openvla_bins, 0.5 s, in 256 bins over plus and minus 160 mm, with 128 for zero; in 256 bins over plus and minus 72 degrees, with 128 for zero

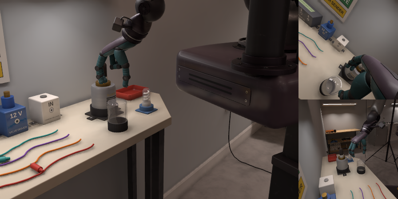R -101 -54 939, 0 95 31, -85 -16 50, 64, tips 15 7 124, 24 86 125, 6 87 126, -10 40 65, -21 39 59. Camera 386, 0 -95 -31

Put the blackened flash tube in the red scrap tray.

100 72 178 128 128 128 169 128 128 128 128 128 128 128 128 128 128 128 129 128 128 128
